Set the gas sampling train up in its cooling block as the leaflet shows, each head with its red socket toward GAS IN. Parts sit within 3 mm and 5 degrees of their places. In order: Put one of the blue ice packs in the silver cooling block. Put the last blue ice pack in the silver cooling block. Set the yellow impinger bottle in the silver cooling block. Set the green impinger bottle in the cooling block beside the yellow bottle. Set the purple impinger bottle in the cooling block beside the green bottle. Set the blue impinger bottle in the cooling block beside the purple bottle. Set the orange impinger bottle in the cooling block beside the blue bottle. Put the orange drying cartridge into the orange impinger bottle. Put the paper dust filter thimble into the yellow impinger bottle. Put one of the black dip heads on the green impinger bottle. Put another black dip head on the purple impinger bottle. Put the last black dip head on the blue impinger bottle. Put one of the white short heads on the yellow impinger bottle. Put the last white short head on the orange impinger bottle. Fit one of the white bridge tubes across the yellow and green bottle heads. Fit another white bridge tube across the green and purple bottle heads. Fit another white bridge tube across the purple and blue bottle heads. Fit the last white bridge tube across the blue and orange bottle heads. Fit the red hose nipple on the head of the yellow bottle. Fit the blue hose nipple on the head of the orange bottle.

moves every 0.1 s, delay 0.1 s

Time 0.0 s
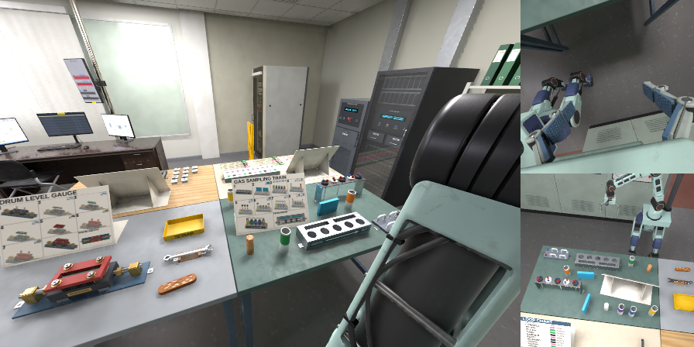C526 R615613329501600500595500531138e546511285 E482527

hold
R500497500
R500491500e500491500
R500483500e500482500
R500477500e500478500
R500474500e499478499
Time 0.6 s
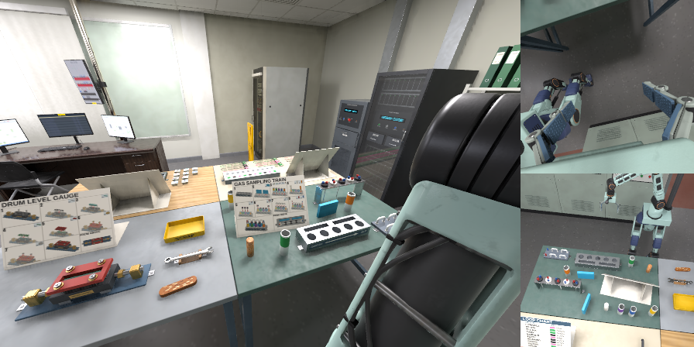C526 R615612329500600500595500531138e546511285 E482527

R500476500e499479499
R500479500e500480500
R500481500e500480500
R500484500e501480501
R500490500e502484502
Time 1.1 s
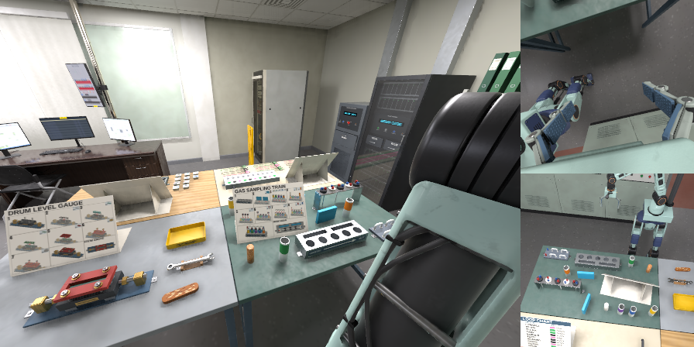C526 R615612329501600500595500531138e546512285 E482527

hold
hold
hold
hold
hold
B501499500
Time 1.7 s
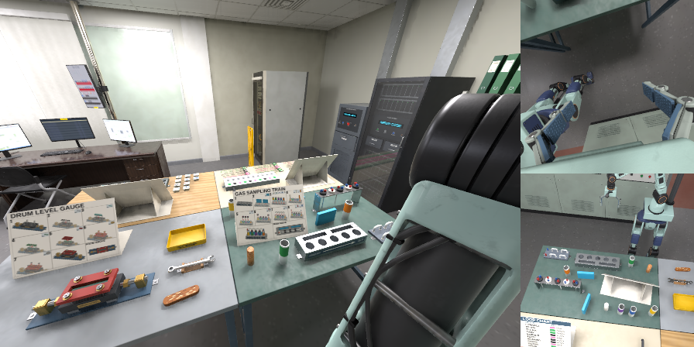C526 R615613329500600500595500531138e546511285 E482527

R500500500 B503496501
B506492503
B509488504
B512484505
B515480506
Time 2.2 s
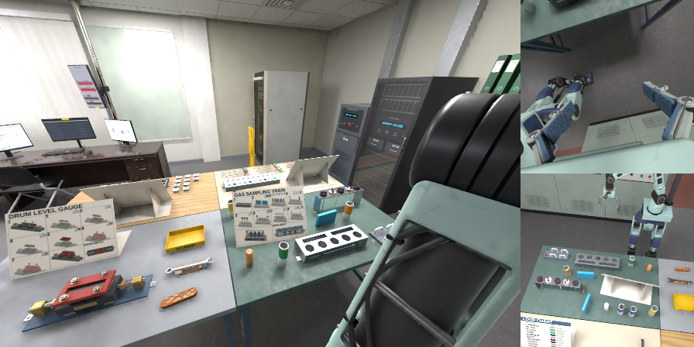C526 R615613329501600500595499531138e545511284 E482527

B518476508
B520474509
B523471509
B525468510
B526466511
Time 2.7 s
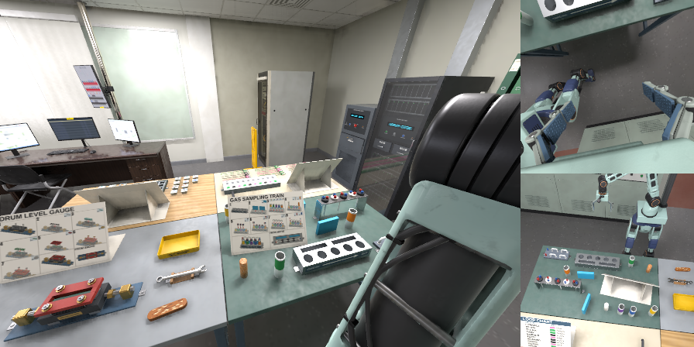C526 R615613329501600500595499531138e546511285 E482527

B527465511
B528464511
B528463512
B528463512
B529463512
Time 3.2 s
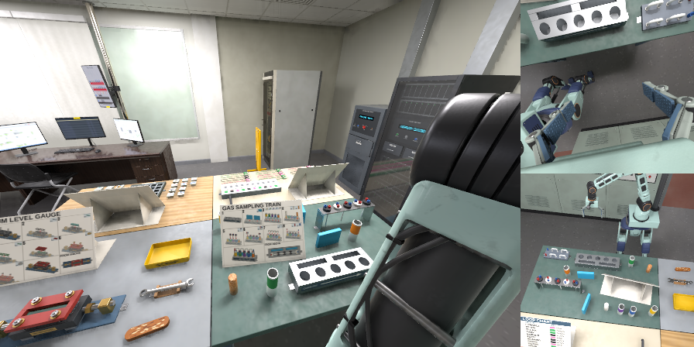C526 R615613329500600500595500531138e544511283 E482527

B528465512
B527465511
B526466511
B524468510
B522471509
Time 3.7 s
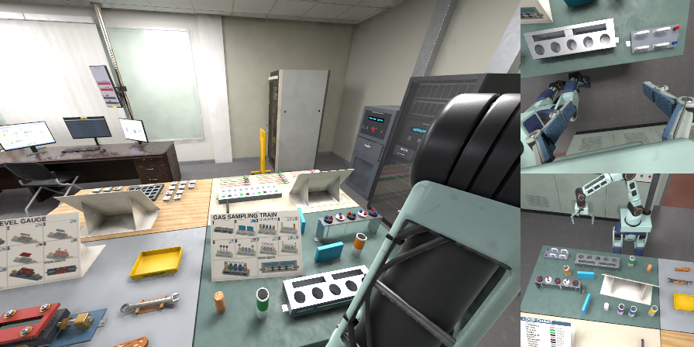C526 R615613329500600500595500531138e546511285 E482527

B520475508
B518477508
B515480507
B512484505
B509488503
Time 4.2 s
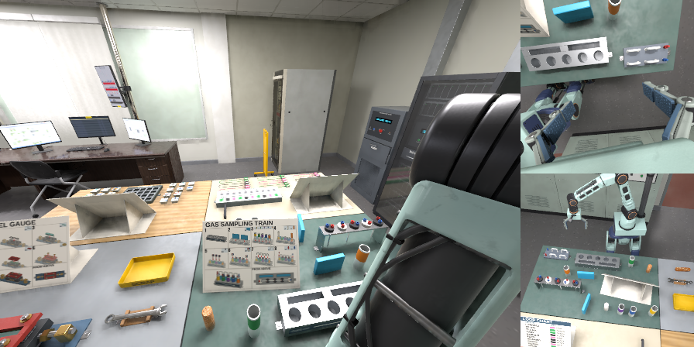C526 R615613329500600500595500531138e546511285 E482527

B506492502
hold
hold
hold
hold
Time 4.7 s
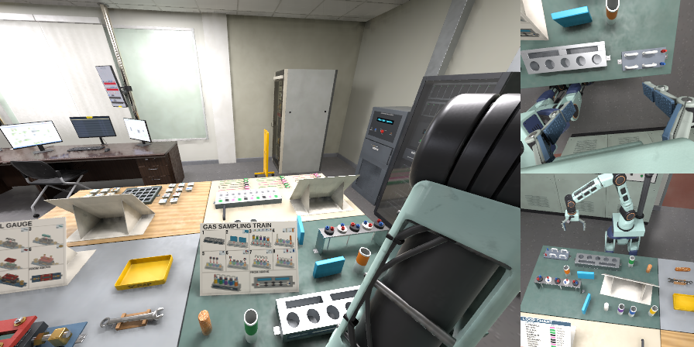C526 R615613329501600500595500531138e546511285 E482527

hold
E500504
E502524
E504553
E506578
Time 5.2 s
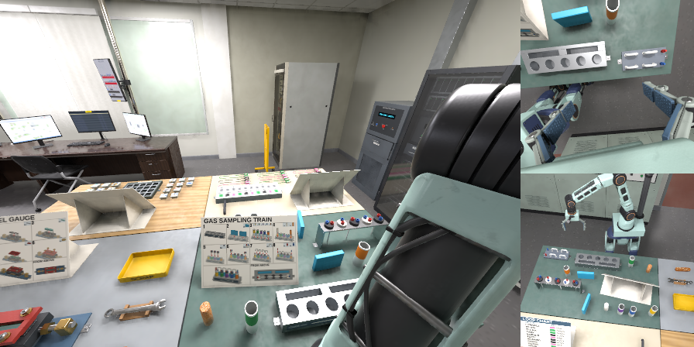C534 R616610329500600500595500530138e546508286 E483534

E506588
E505575
E503546
hold
hold
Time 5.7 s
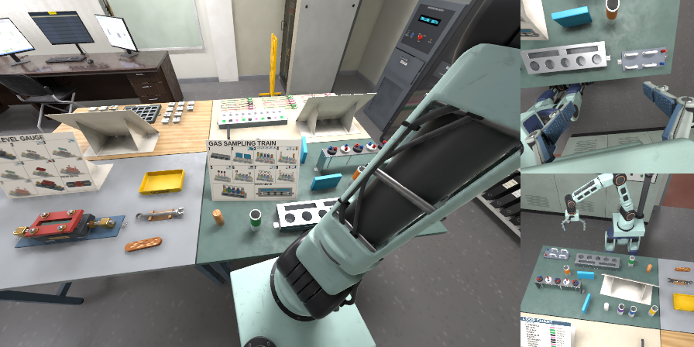C551 R618605330500600500596500528138e547503288 E484551

hold
hold
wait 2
R496503508
R491506518501501500460
R484510531501502500460
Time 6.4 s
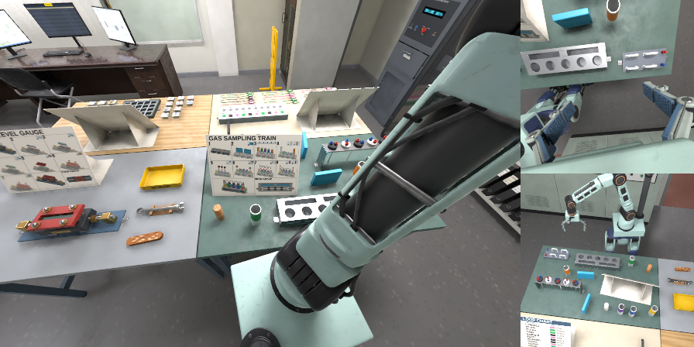C552 R615607335500600501596499527133e547504289 E484552

R480513540501503501460
R477514545502504501460
R478514545502504500460
R478514545503504500460
R477515545503504501466
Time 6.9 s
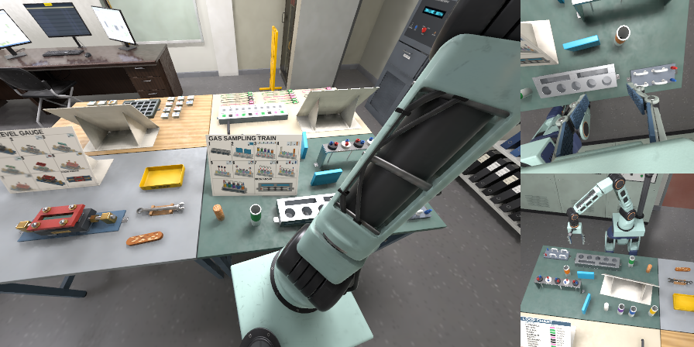C552 R604614357500600503598500521071e549506299 E484552

R477515545503505501500
R478514545503505500500
R478514545504505500500
R477515545504505500500
R477515545503505500500
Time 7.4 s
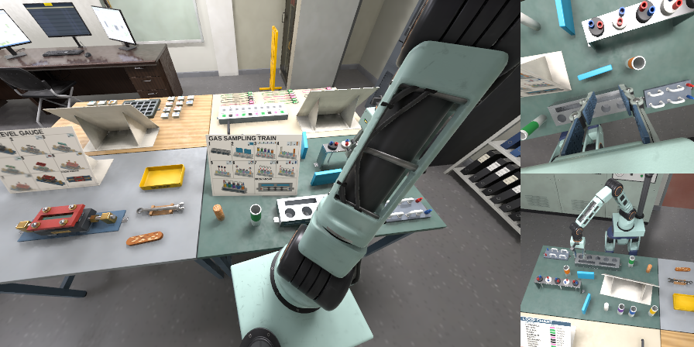C552 R592622382499600508599500511052e549512311 E484552

R477514546503505500500
R478514546504505501500
R478514545504505500500
R478515545504505500500
R477515545503505500500
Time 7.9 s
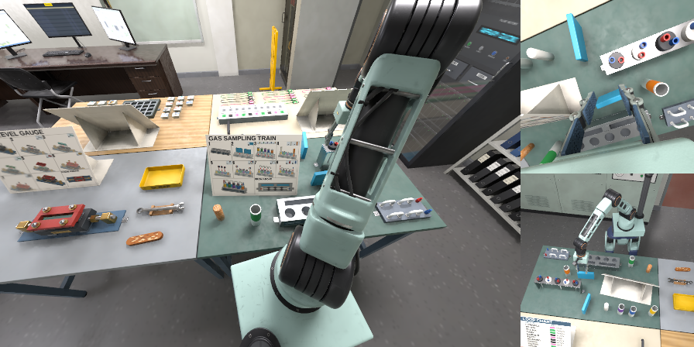C552 R579630407500599514600500502052e547521326 E484552

R478515545503505500500
R477515545504505500500
R478515544504504500500
R479516543503504500500
R482525538503503500500
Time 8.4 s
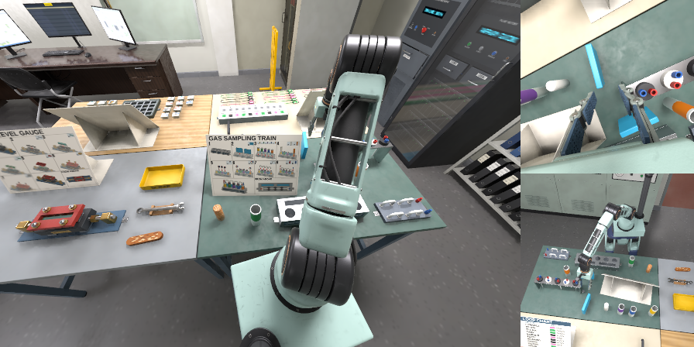C552 R565640434501598518600500492052e542536342 E484552

R486532530503503500500
R492531518
R497523508
R501512501
hold
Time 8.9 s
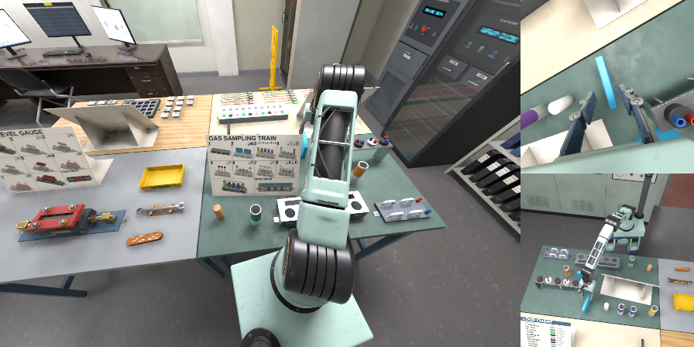C552 R562653441502598520600500490052e541547350 E484552

hold
hold
hold
R501506502
R501513504500499499500
R501519505500498499500
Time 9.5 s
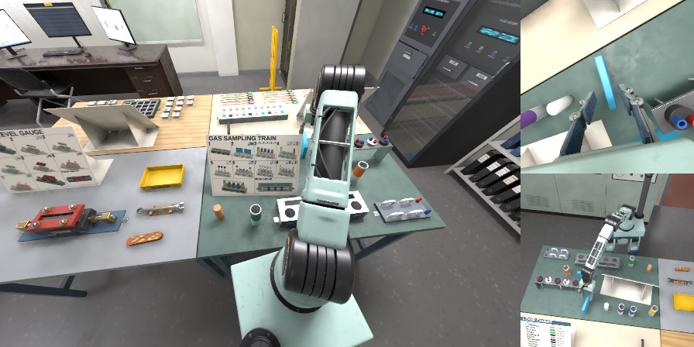C552 R562654441502598520600500490052e541549351 E484552

R501521504500498500500
R501522502
R500520501
R499516500
R500512500
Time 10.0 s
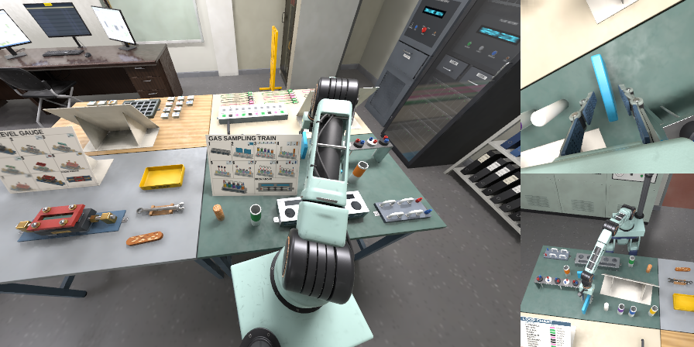C552 R562665443502598520600500493052e542556354 E484552

R500506500
R500502500
hold
R500500500500500500460
R500500500500500500460
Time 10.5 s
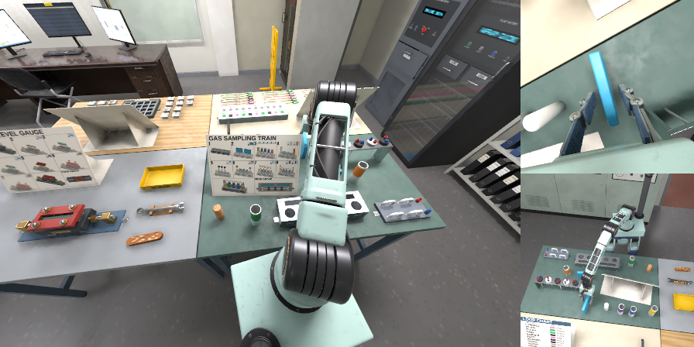C552 R562668443502598520600500493051e542557354 E484552

R500500500500500500460
R500500500500500500465
hold
hold
hold
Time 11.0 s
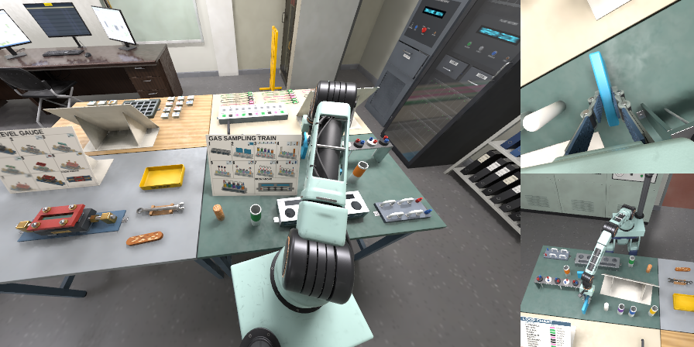C552 R562668443502598520600500493020e542557354 E484552

hold
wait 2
R500489499500501500500
R500477497500503500500
R500461491501507500500
R500453481500512500500
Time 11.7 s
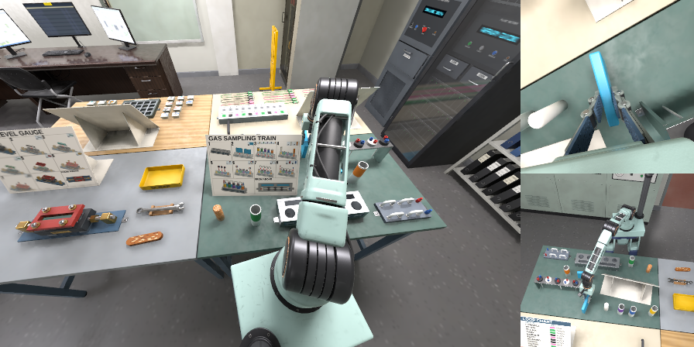C552 R562659440503598521599500487020e540549351 E484552

R499456468500515500500
R498465458499516500500
R499471452499517500500
R498474450499518500500
R498477450499519500500
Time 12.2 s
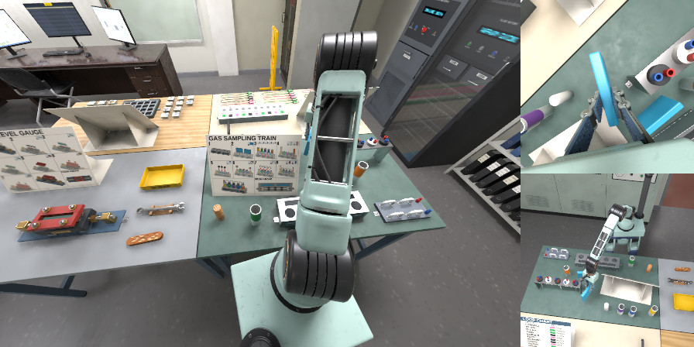C552 R562641421508598520592500460020e532525334 E484552

R498478452499519500500
R498478453499519500500
R498479452499520500500
R497481452499519500500
R494484452498519500500
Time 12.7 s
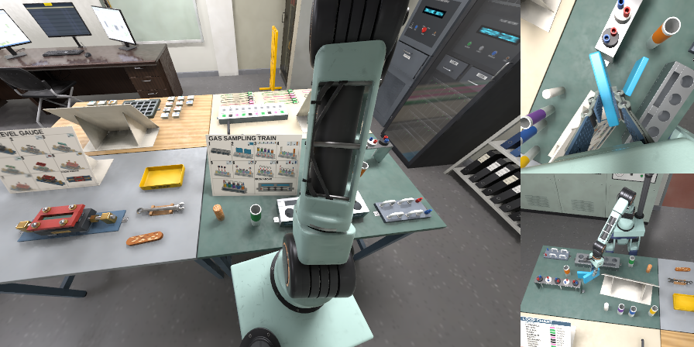C552 R561630395515598516572501430020e523510315 E484552

R491489450498519500500
R488494449499519500500
R483501450499519500500
R479508452499519500500
R475516456499518500500
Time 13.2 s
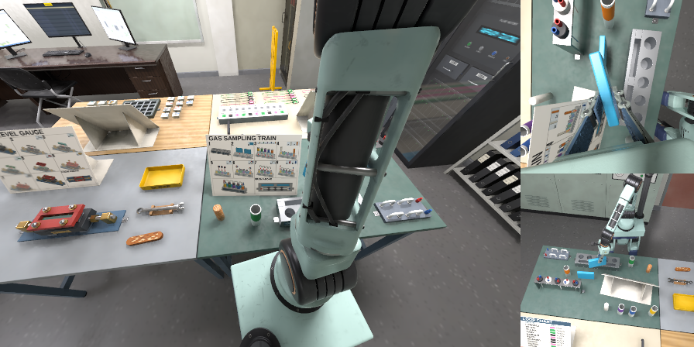C552 R553628365519598509539501408020e520502295 E484552

R472524460499516500500
R474533467499515500500
R478538475499513500500
R486534486500509500500
R494525494500505501500
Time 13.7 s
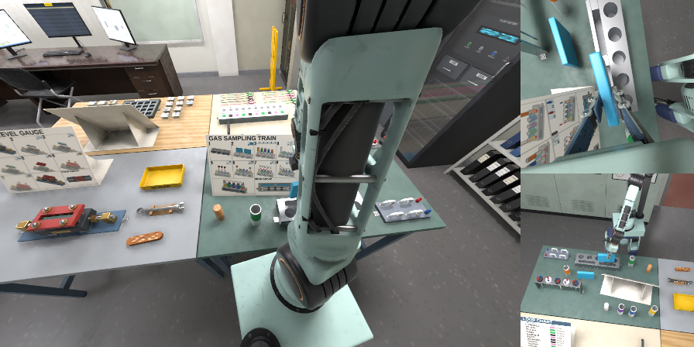C552 R541644349521598503516500401020e513504300 E484552

R499513498
hold
hold
hold
hold
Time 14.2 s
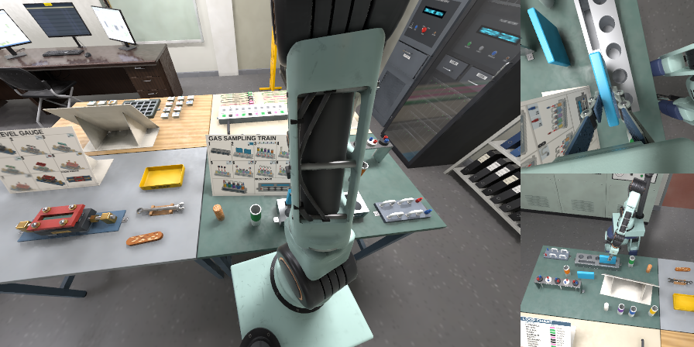C552 R541649349520598503513500401020e512505303 E484552

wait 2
R500500501
R500502502
R499504502
R499505502
R500504502
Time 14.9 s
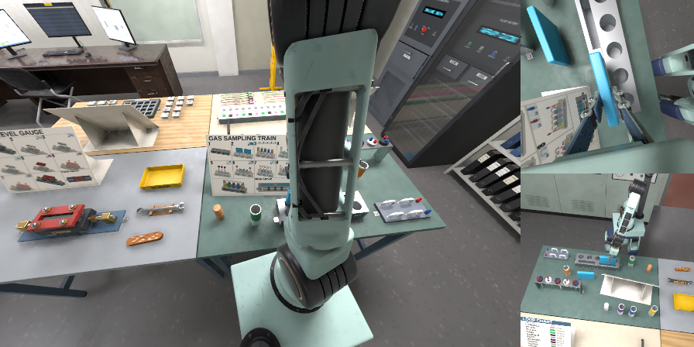C552 R540651349520598503513500401020e512506306 E484552

R500504502
R500505502
R500505501
R500505500
R500504499
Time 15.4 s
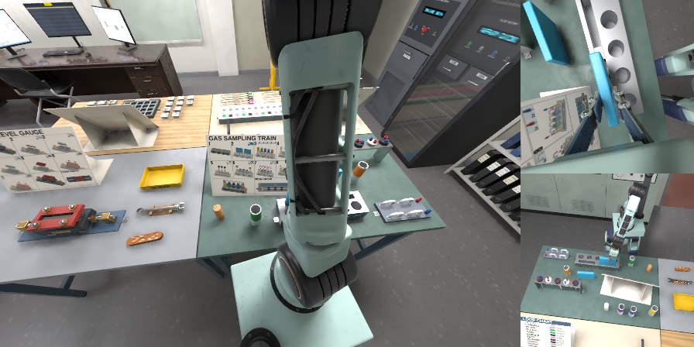C552 R540654350520598503513500401020e511508309 E484552

R500503499
R500502500
R500500500
hold
hold
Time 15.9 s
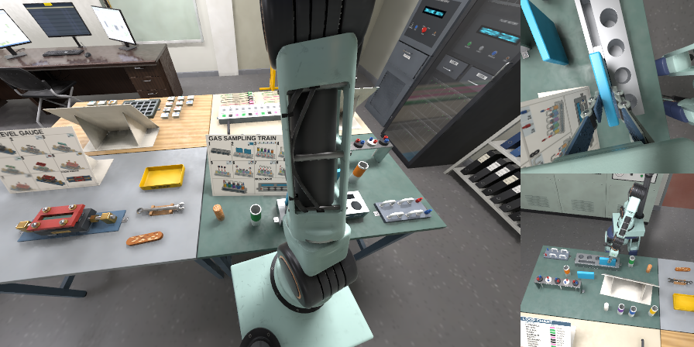C552 R540655350520598503513500401020e511509310 E484552

R500505500
R500511500
R500516500
R500519500
R500517500
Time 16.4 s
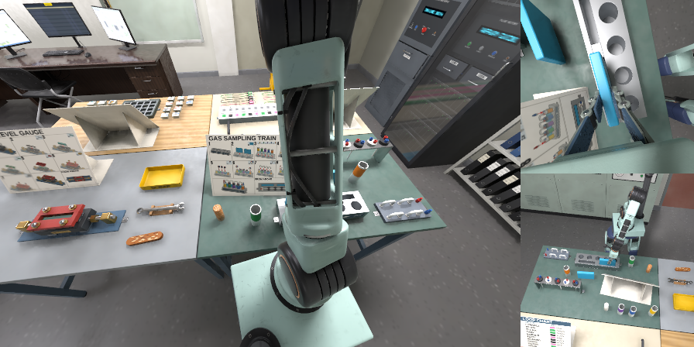C552 R540662350520598503513500401020e509513318 E484552

R500513500
R499506500
hold
hold
hold
R501500500500500500516
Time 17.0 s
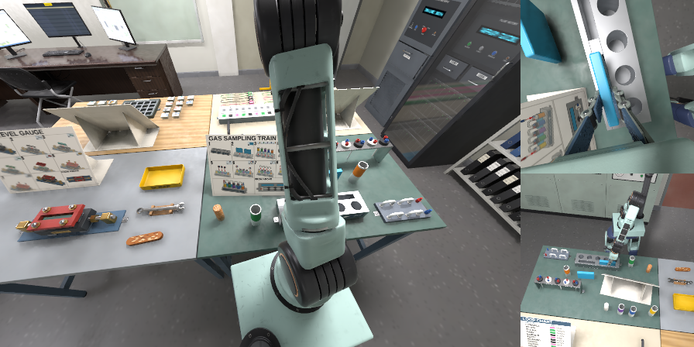C552 R540665350520598503513500401020e509515321 E484552

hold
hold
hold
hold
hold
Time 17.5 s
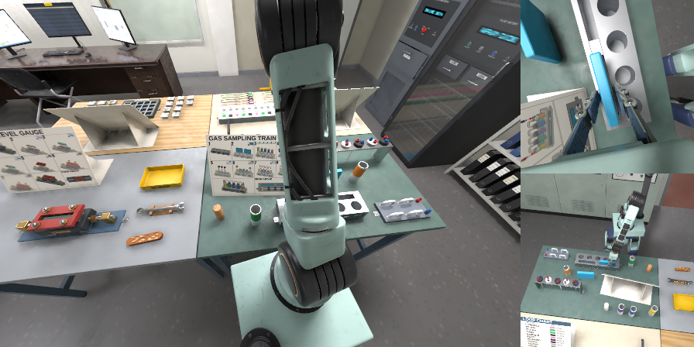C552 R540665350520598503513500401036e509515321 E484552

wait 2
R500491500
R500481500
R501470501
R505465505500500501516e515480467
R515472514499499503500e523488481
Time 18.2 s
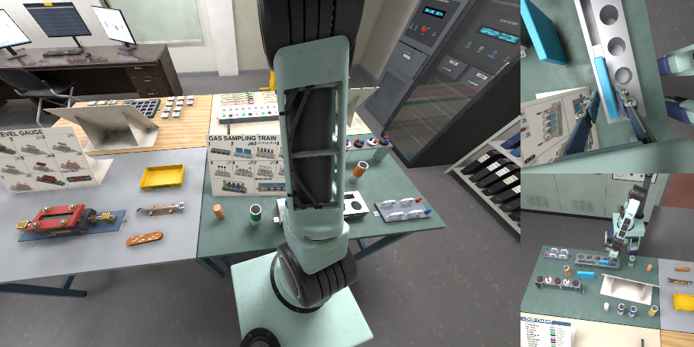C552 R541653351519598503513501401037e513508310 E484552

R527485524499499504500e524499502
R533494531499499505500
R535497533499499505500
R536498532499498505500
R536498533500498506500
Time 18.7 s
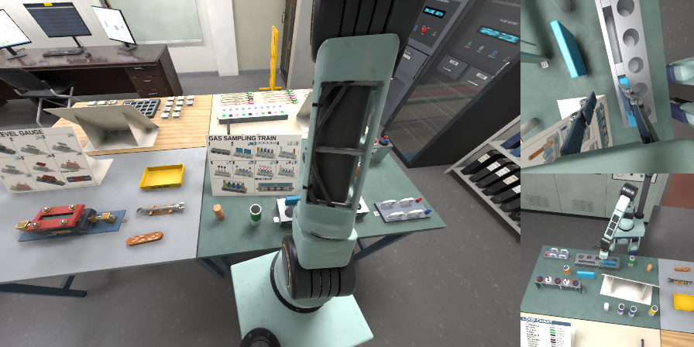C552 R558649367511599501516499401052e527511317 E484552

R537498533500498506500
R536499533500498505500
R532503530500499504500
R529507526500499504500
R518513517
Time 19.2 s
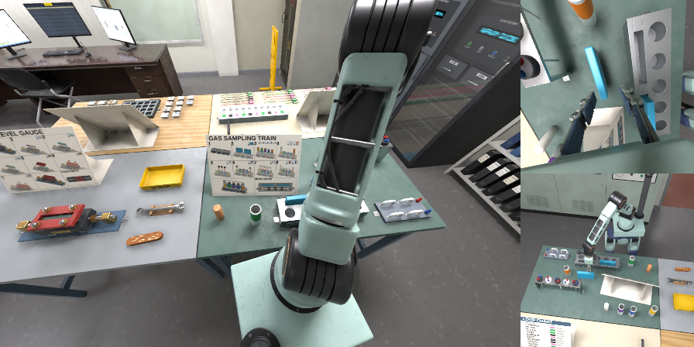C552 R578650385500600499519499402052e541521329 E484552

R508515507
R501510502
hold
R500500500
hold
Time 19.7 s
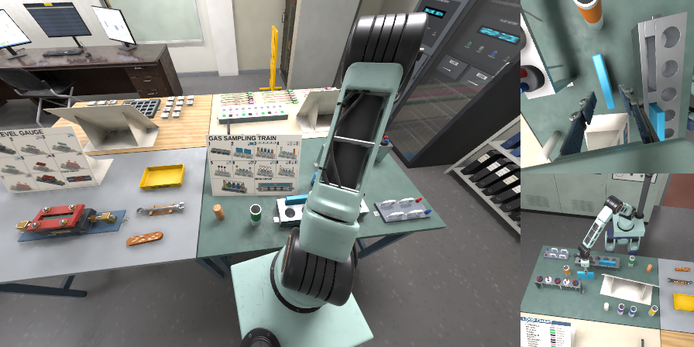C552 R579654386500600500519500402052e544524332 E484552

hold
R501508501
R501517502
R501523502
R501524501
R501520500500501500500
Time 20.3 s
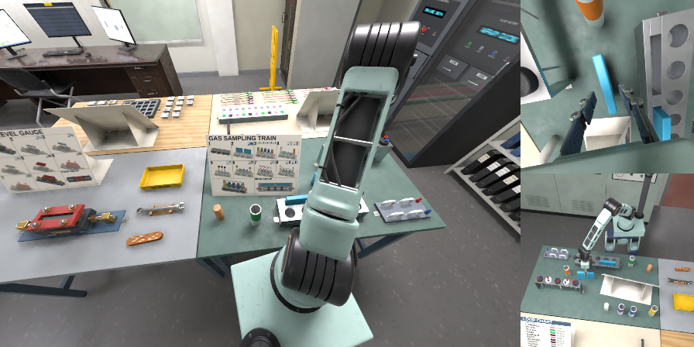C552 R579661386500600500519500402052e546530336 E484552

R500514500
R500508499
hold
hold
R500500500500500500460
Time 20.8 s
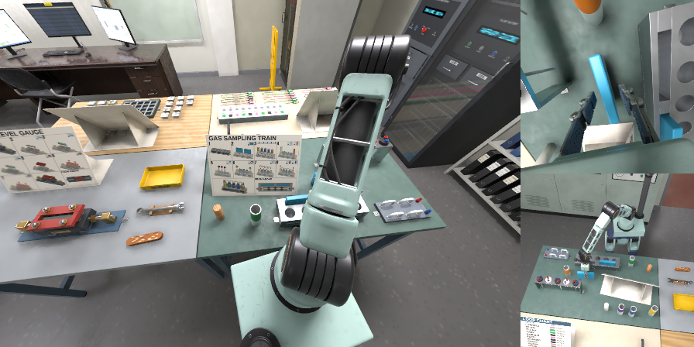C552 R580667386500600500518500402052e547532338 E484552

R500500500500500500460
R500500500500500500460
R500500500500500500467
hold
hold
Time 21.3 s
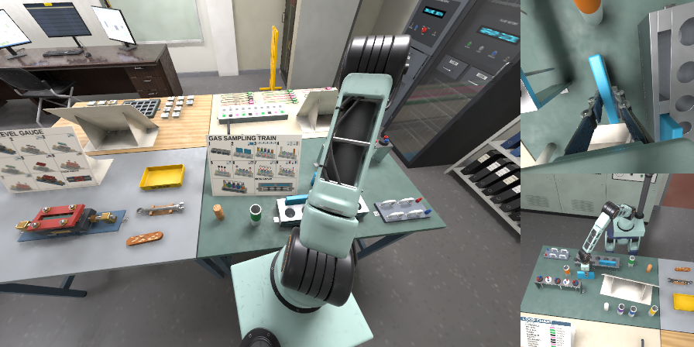C552 R580667386500600500518500402020e547532338 E484552

hold
hold
R500490499
R501479496
R504471482500501500500
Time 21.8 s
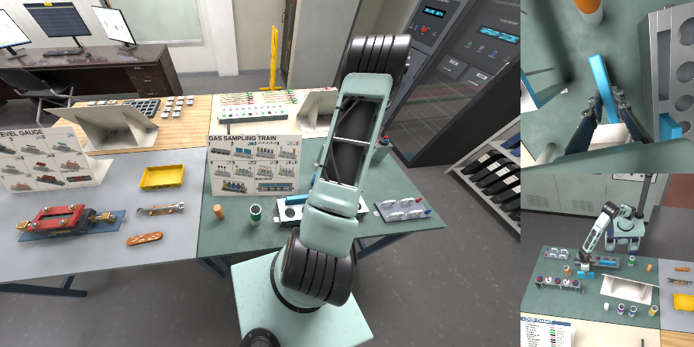C552 R580664386500600500518500402020e546529335 E484552

R507469466500502500500
R509470458500502500500
R509473455500503501500
R509476456
R508481460499502500500
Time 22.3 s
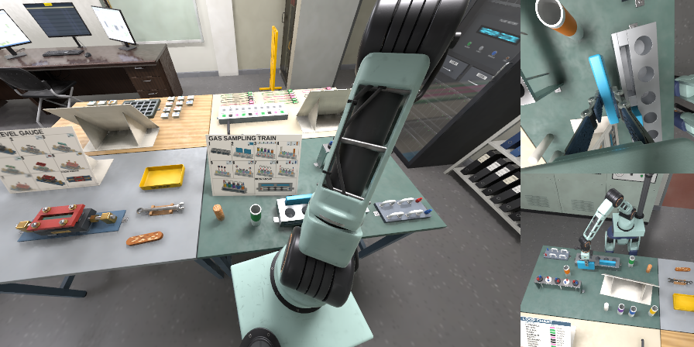C552 R584648364500600501514501401020e545514318 E484552

R505494473
R503506486
R502508496
hold
R500499500500500500500
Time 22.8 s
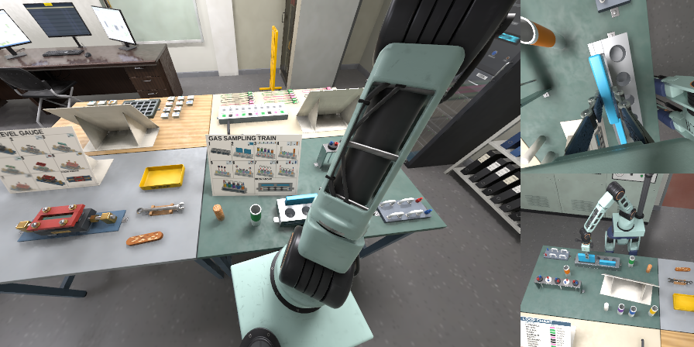C552 R586648356500600500513500401020e545512314 E484552

hold
hold
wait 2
R500500500
R501502499
R501504499
